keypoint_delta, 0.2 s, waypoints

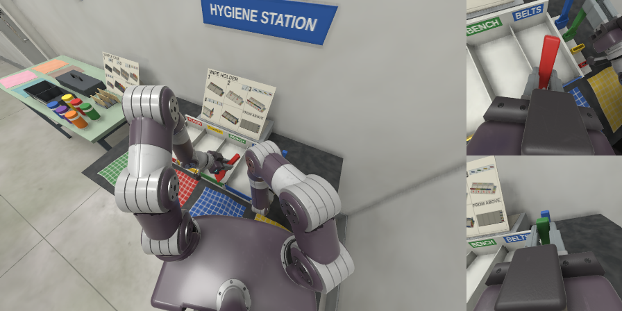R 219 638 396, 47 0 88, 88 0 -47, 23. L -22 632 394, 65 70 31, 44 -1 -90, 23. Base. Camera 807, 0 82 58, 100 0 0

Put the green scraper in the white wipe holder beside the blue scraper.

R499506500508500496494500504 L500500500496500509505500491 B500500500
